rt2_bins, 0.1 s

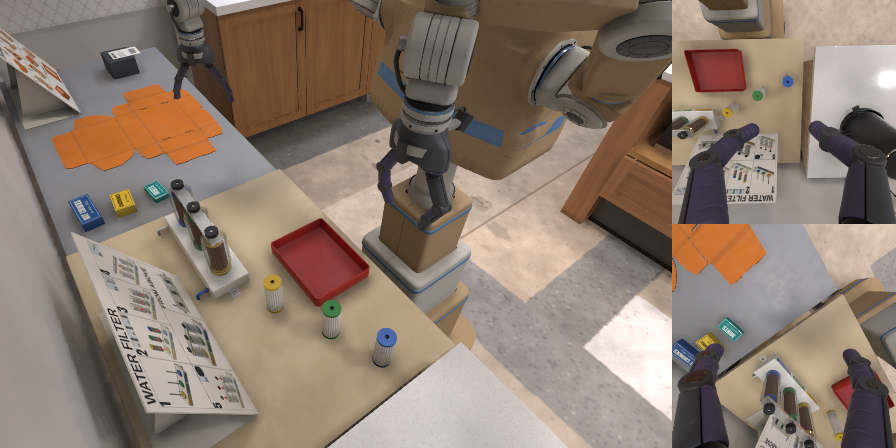R 401 -523 287, 0 1 -100, -77 64 0, 126, tips 0 -74 146, 0 74 147. L 406 236 463, 0 0 -100, -1 100 0, 54, tips 0 35 146, 0 -35 147. Base. Camera 769 514 888, -44 -53 -72, -79 61 4

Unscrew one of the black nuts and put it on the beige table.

0 128 128 128 128 128 128 0 128 128 128 128 128 128 128 129 128 128 128 128 146 128 128 128 128 128 128 131 128 138
